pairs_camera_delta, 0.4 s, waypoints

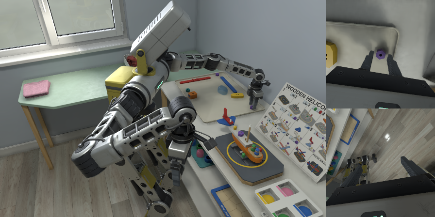R 59 178 758, 4 82 57, -34 54 -77, 110. L 561 -23 1558, 4 82 57, 14 56 -82, 39. Base. Camera 917, -4 -82 -57

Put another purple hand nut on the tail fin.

R: position x=+0 y=+0 z=+0 | L: position x=+1 y=+9 z=+7 rotation rx=+0.0 ry=+0.1 rz=-0.1 | base forward=+0 left=+0 turn_left=+0.0
